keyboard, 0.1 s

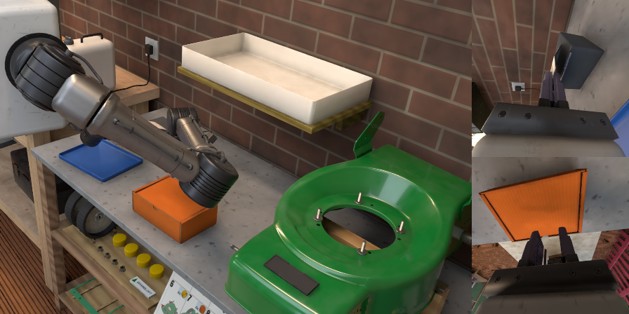R -96 791 1269, 1 100 0, 74 0 -67, 30. L -291 849 1677, 72 11 68, -8 99 -7, 0. Base. Camera 960, 4 49 87, 100 -8 0

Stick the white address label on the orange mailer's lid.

L> d5 r4 s27 x1
